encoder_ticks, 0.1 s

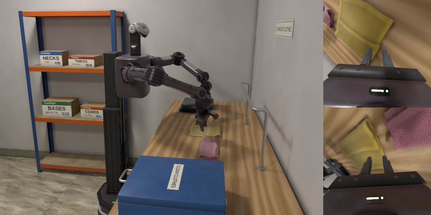R joints 100 50 -121 93 -42 26 -20, 529 -167 73, 4 52 -85, -34 -80 -50, 31. L joints 101 49 -122 94 -40 25 -18, 529 152 73, 4 -52 -85, -34 79 -51, 29. Torso joints 685. Base. Camera 596 -1942 674, -18 95 -26, 98 18 0
3186,2620,674,3105,1574,2339,1815,31,3193,2602,661,3115,1598,2333,1840,29,685,0,0,2048

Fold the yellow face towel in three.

3212,2616,679,3145,1528,2297,1919,35,3213,2597,675,3149,1543,2291,1939,33,685,0,0,2048
